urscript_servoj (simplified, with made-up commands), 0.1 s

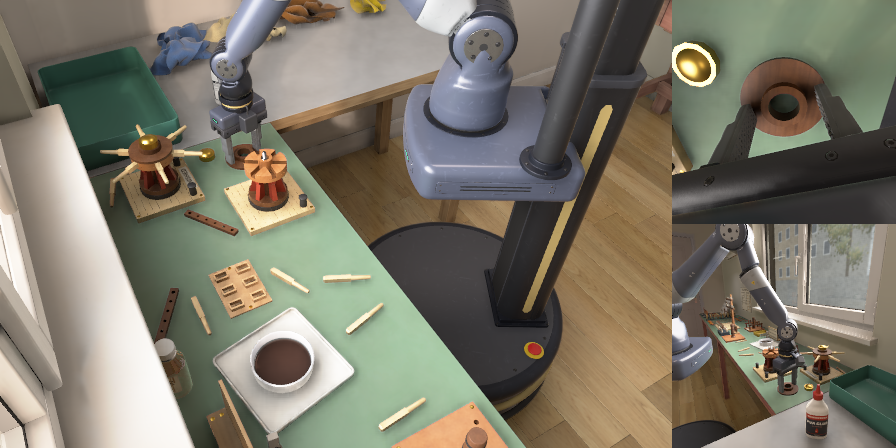R joints 5 60 87 0 33 -139, 516 -41 19, 0 0 -100, -72 -69 0, 60. Torso joints 464. Base. Camera 302 968 833, 1 -70 -72, -100 -2 1
servoj([0.0930, 1.0400, 1.5251, 0.0066, 0.5752, -2.4315])
rq_move(115)
set_torso([0.464])
set_base([0.000, 0.000, 0.0000])

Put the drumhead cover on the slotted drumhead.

servoj([0.0925, 1.0391, 1.5256, 0.0059, 0.5766, -2.4303])
rq_move(208)
